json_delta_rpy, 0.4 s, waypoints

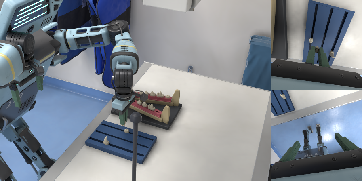R 271 -126 296, 0 0 -100, 0 -100 0, 110. L 525 122 101, 1 0 -100, 0 -100 0, 13. Base. Camera 1052 -907 1015, -35 76 -55, 90 44 3

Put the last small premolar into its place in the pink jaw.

{"right": {"position": {"x": -0.1, "y": 0.6, "z": 0.1}, "rotation": {"roll": -0.1, "pitch": 0.0, "yaw": 0.0}}, "left": {"position": {"x": -30.7, "y": 152.6, "z": 18.0}, "rotation": {"roll": 0.1, "pitch": 0.4, "yaw": -8.0}, "grip": 0.00}, "base": {"forward": 0.2, "left": 0.0, "turn_left": 0.0}}
